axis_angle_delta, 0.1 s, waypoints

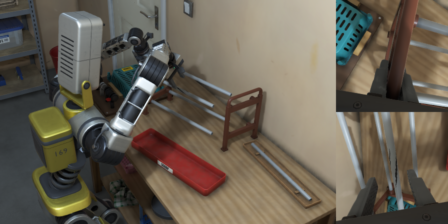R 503 53 306, 47 13 -87, -82 -29 -49, 49. L 511 281 257, 43 7 -90, 27 -96 5, 14. Base. Camera -348 -1240 1200, 44 70 -56, 85 -53 0

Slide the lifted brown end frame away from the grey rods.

right position: -0.8 0.9 0.0; rotation: 0.61 0.16 -0.77 4.0
left position: 0.0 -0.1 0.1; rotation: -0.84 -0.54 -0.03 0.5; gripper: 0.0
base: 0.0 0.0 0.0
